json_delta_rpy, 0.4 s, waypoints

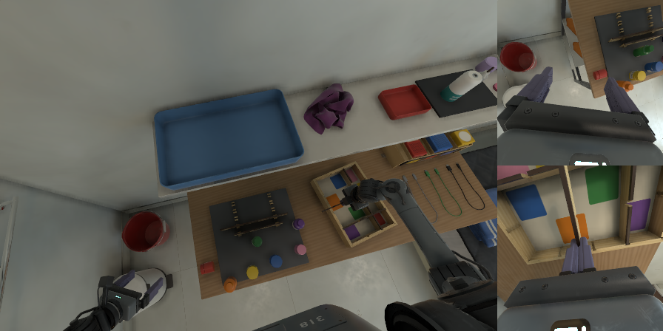R 261 -486 108, 0 0 -100, -100 -8 0, 4. L 213 335 281, 38 -32 -87, -48 -87 12, 94. Base. Head -17 69. Camera 213 -16 1036, 35 -11 -93, -29 -96 0

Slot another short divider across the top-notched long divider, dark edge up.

{"right": {"position": {"x": -15.0, "y": -71.7, "z": -5.5}, "rotation": {"roll": -0.3, "pitch": 0.2, "yaw": 1.1}, "grip": 0.00}, "left": {"position": {"x": 0.0, "y": 0.1, "z": -0.1}}, "head": {"pan": 0.1, "tilt": 0.0}}
